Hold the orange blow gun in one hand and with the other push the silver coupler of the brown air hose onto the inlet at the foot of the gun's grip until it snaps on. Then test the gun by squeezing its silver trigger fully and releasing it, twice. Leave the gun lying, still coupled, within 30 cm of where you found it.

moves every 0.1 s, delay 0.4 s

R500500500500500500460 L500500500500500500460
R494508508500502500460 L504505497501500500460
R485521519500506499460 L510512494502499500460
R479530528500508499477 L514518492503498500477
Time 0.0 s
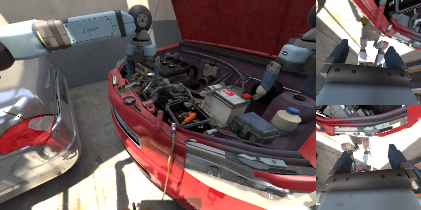C535 R591546336500600500598500479094e657514262 L486552375500600500598500479094e394519338

R477533531500508499500 L516520491504498499500
R477533530500509499500 L517520490504499499500
R477532530501509499500e477506530 L517520489504499499500
R477533531501509499500 L517520490504498499500
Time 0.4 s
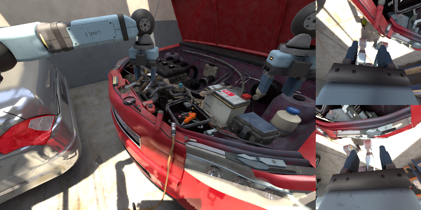C535 R587552341501600500596499473051e654515266 L489555373500600502598501480046e395520339

R476533531500509499500 L516520490503498499500
R477533530500509499500 L517520490503498499500
R477533530501509499500 L517520489504498500500
R477533531501509499500 L517519490504498500500
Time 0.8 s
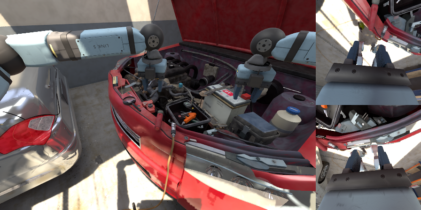C535 R577566355502600500592498461046e645518280 L496564368501600509598501482046e398523341

R476533531501509499500 L517520490504499499500
R476533531501508499500 L516521490504499499500
R477533531501508499500 L516520489504498499500e516505504
R477533531501509498500 L516520490504498499500e514503503
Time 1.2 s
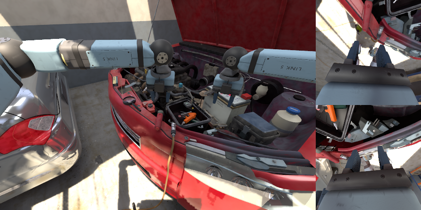C535 R566581369504600499586496448046e633524293 L504573364501599514599501486046e403526343

R477532530501509498500 L516521491503499499500
R476533531500509499500 L514522493503499499500
R477533531501509499500 L513524495503499500500
R479536528501508499500 L509524498502499500500
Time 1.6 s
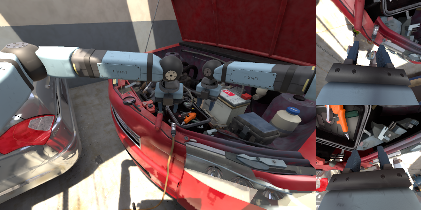C535 R556596382506600498578495438046e618533305 L511582359502598520599500488046e410529345

R483539523501507499500 L506522501
R490539516501505499500 L502520503
R497534507 L501516504
R501523502 L501510502
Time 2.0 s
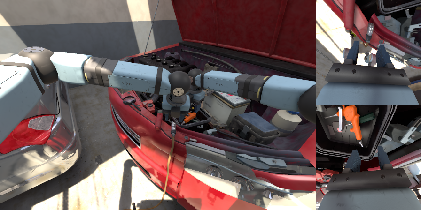C535 R546610396507600497569493428046e598543313 L517592356502597525599501490046e417532346

R501509501 L500504501
hold
hold
hold
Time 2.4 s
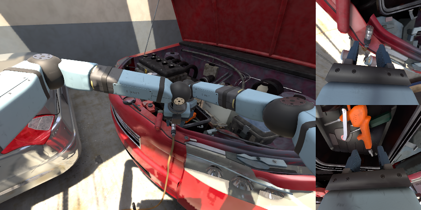C535 R542626401508600497564492424046e583554316 L518600358502597525599500490046e419537347

hold
hold
hold
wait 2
R501509499 L500512503501500500500
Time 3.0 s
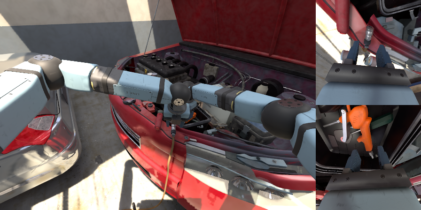C535 R542627401508600498564493424046e582556316 L518600358502597525599500490046e419537347

R501518498499500500500 L500523506502500500500
R501522498 L500527508
R501519499 L500525507501500499500
R501515499 L501520505
R501511499 L501515504
R501506500 L500508503
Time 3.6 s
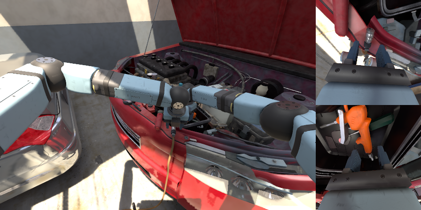C535 R543631401508600497564492424046e581558316 L518605359502596526599500490046e419540347

hold
hold
R500500500500500500460 L500500500500500500460
R500500500500500500460 L500500500500500500460
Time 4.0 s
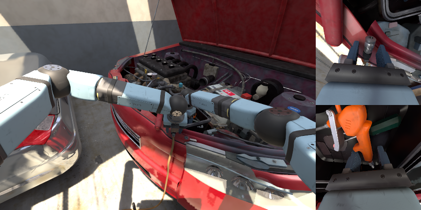C535 R543638400508600497564492424046e579562315 L518614362503596527599500490046e420545347

R500500500500500500460 L500500500500500500460
R500500500500500500466 L500500500500500500472
hold
hold
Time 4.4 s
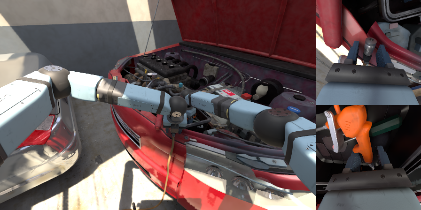C535 R543638400508600497564492424045e579562315 L518615362503596527599500490039e420545347

hold
hold
hold
hold
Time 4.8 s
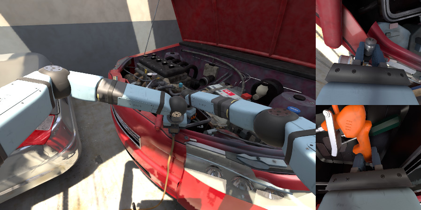C535 R543638400508600497564492424019e579562315 L518615362503596527599500490022e420545347

hold
R500490500 L500488500
R500479500 L501475499499501498500
R500467500e510477502 L502469498497503493500
R500459500500499501500 L504471497496505487500
R498456499502497504500 L504478497495506484500
R496457497504495508500 L505484497494506484500
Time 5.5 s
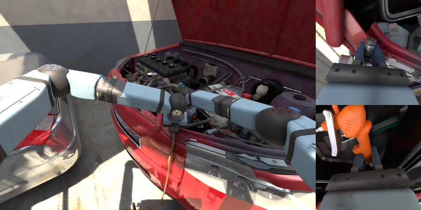C535 R543635400508600497564492424019e580561315 L518612362504596527599499490022e420544347

R495461497505493511500 L506487497494506484500
R494468496505492512500 L505488497495506483500
R493474496505492513500 L504489496495506483500
R493479496505492513500 L504489496495507483500
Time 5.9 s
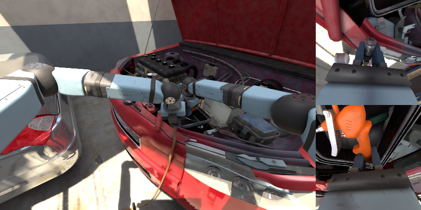C535 R542618400504600499567497426019e587551315 L520601361524595520596479483022e412543346

R494481496506492513500 L505489497494507483500
R494482495506492513500 L505489497494506484500
R494482495506492513500 L504488497494506484500
R493482495505492513500 L504488496495506483500
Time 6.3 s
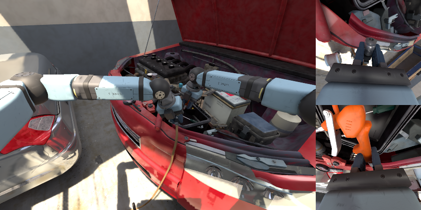C535 R539605398485599506574515435019e599545313 L522596359548587509586455477022e402549343

R493481495506492513500 L504488496495506483500
R494481495506492513500 L504488497494507483500
R494482494505492513500 L504488498494507484500
R493482492505492513500 L504488501495506484500
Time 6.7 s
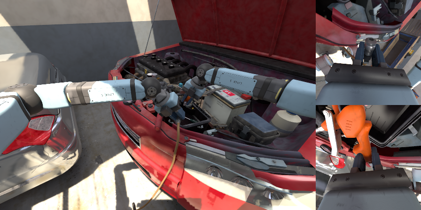C535 R537597396465593512577536447019e609546309 L524591358569573496569433474022e395557341

R493481490506493513500 L505488507495505485500
R492482487506493513500 L506490513495505487500e509522496
R494488485504495509500 L505494515497503492500
R496494484502497504500 L503498514
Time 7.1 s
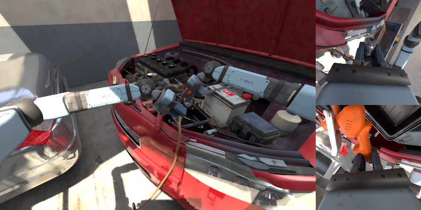C535 R533589393446583514573555460019e616550306 L526585357583553483548416474022e392568337

R498497489 L502500508
hold
hold
R500500501500500501500
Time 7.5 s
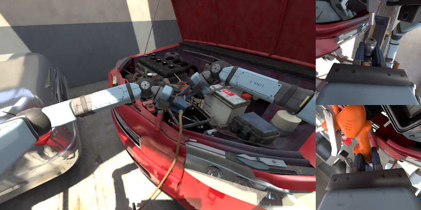C535 R531583387433573514567568470019e622555302 L528582362589538475533408477022e395577335

hold
hold
hold
hold
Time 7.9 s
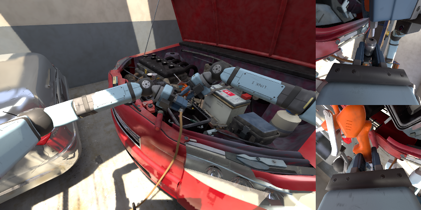C535 R530582386432572514567568471019e623555301 L528582364589538476533408477022e396577336

hold
hold
hold
hold
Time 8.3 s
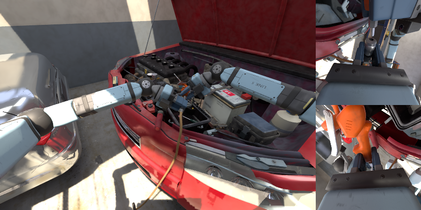C535 R530582386432572514566569471019e623556301 L528582364589538476533408477022e396577336

hold
L500500503499499500500
L501500505499498500500
L501500504
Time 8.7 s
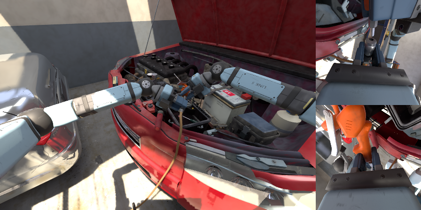C535 R530582386432572514566569471019e623556301 L528582364589538476533408477022e396577336

L501500503
L501499502
L502498501
L502497501
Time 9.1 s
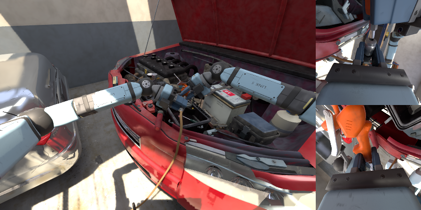C535 R530582386432572514566569471019e623556301 L529582365590538477533408478022e396577336

L502497500499499500500
L503497500497497500500
L503497501494495501500
L503497502492493501500
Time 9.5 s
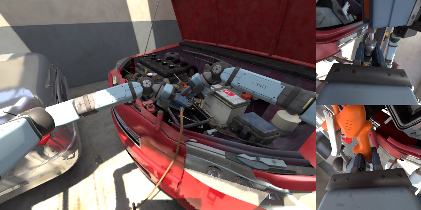C535 R530582386432572514566569471019e623556301 L529582366590538477533408478022e397577336

L502497502492492501500
L501498501495494500500
L501499500498498500500
hold
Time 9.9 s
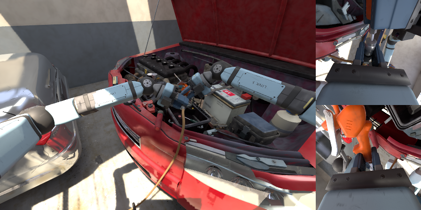C535 R531582386432572513566569471019e623555301 L530581366590538480536408486022e397576337

hold
L500499500
L501499504
L501500508
